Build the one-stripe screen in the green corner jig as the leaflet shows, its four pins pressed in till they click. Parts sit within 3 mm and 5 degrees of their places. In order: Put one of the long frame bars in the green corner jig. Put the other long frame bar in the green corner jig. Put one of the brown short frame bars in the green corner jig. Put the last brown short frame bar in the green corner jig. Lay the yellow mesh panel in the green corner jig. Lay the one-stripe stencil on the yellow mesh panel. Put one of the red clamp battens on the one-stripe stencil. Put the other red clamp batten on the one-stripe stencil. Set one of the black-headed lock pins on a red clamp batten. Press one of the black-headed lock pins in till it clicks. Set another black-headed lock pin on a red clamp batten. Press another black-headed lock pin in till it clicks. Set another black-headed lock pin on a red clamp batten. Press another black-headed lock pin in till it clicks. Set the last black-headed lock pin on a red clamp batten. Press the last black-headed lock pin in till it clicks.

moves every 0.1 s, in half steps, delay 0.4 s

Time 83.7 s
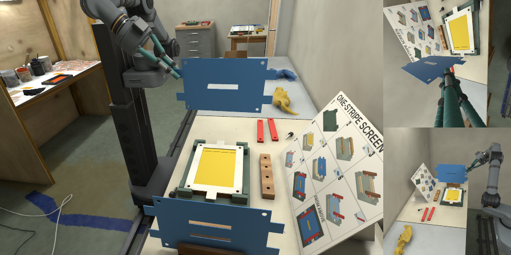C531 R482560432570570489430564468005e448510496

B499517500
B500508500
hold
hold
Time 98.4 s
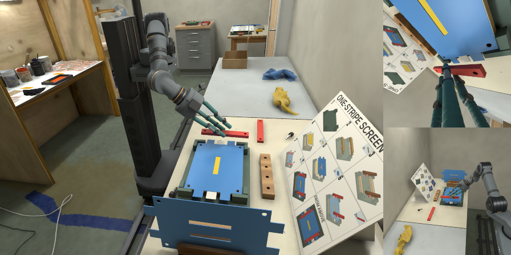C531 R517621434575566497434575503030e457536480

hold
hold
R500500500
hold
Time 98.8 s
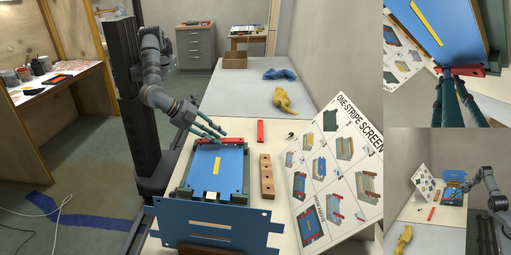C531 R515628433577564500436577500030e456541477

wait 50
R500502500496512501500
R500504500493522503500
R499506504495518503500
R500506502
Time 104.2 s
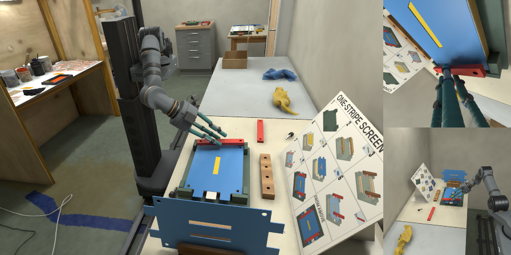C531 R515628433577564500436577500030e456541477

R498510498
R500512498
R502510502
R502506502
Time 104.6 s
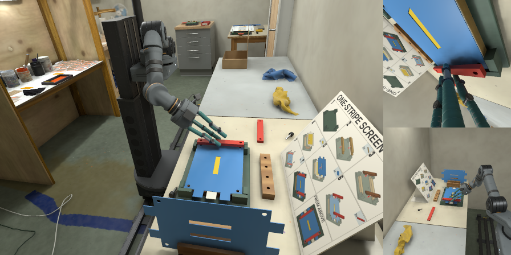C531 R515629433575565488435576505030e458537481

hold
hold
hold
hold
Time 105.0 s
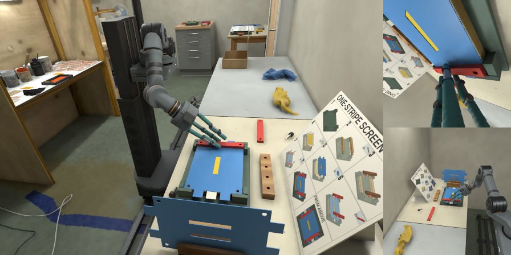C531 R515631433575565489435576505030e458539480

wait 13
R500500500500498500510
R500500500500498500507
hold
hold
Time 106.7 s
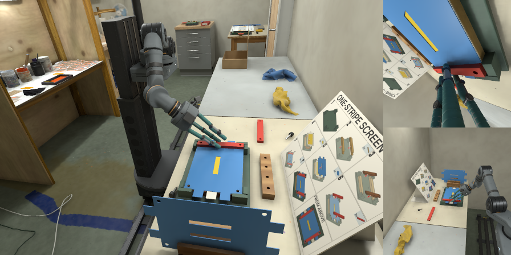C531 R515631433575565489435576505030e458538480

hold
R498490500
R496478501
R498460510498500500500
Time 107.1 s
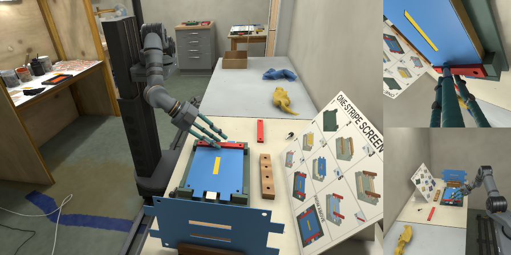C531 R515631433575565489435576505037e458539480

R501448521498498500504
R519454543502492498500
R534472567509486498500
R552492588513480499500
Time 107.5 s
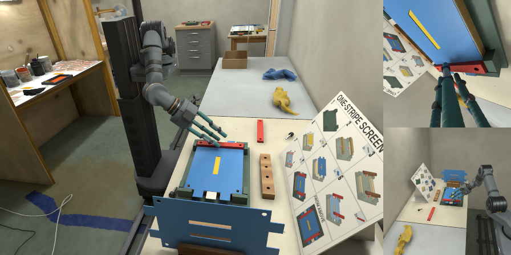C531 R514627434575565489435576505037e458535482

R563506602515474499500
R566514614515470497500
R564516615515468499500
R565514613515466499500
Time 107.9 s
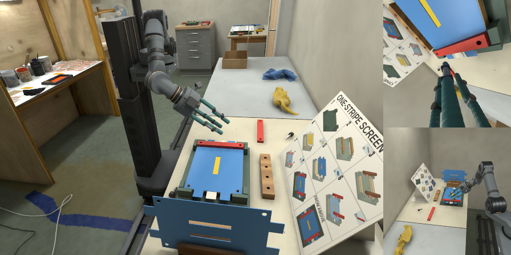C531 R523620450576565501435576501042e462527487

R565512613513464499500
R565512611510464500500
R565512613508462500500
R565512613506460499500
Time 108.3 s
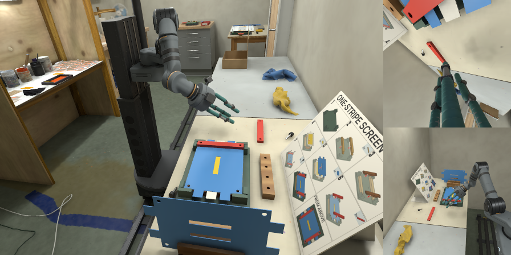C531 R535623472574563523436577495041e473528489

R563512611504458499500
R563512609500458498500
R565512609499456496500
R565512611497454495500
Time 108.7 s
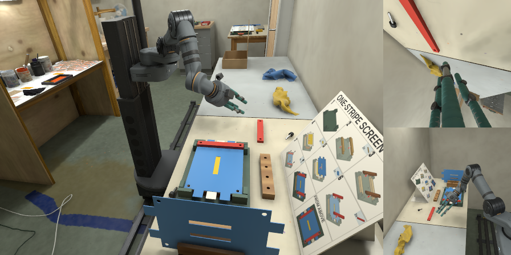C531 R549625497564561547440578482042e489532493

R563514611495454495500
R562512608492456492500
R564512607490456490500
R558512597490460490500
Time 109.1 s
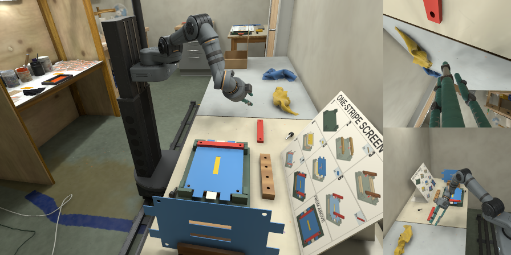C531 R565628524543560567453579460041e507538502

R552510588492464490500
R537508562494474490500
R524504538495484493500
R511502515
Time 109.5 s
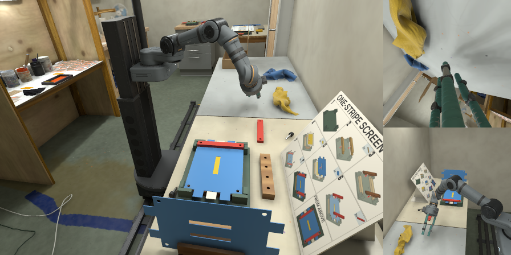C531 R577631545526562574472578444041e523544516

R503500505
hold
hold
hold
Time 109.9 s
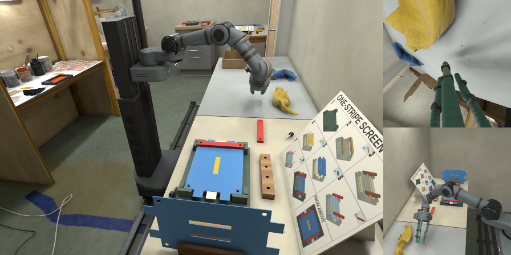C531 R583632555518564575484577438041e529548523

B500496500
B500487500
B500477500
B500467500
B500458500
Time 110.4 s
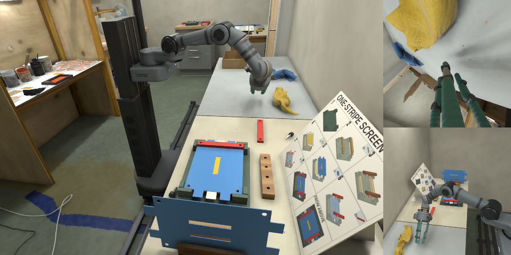C531 R583632554519564574484577438041e529548523

B501450500
B501443500
B500438500
B500435500
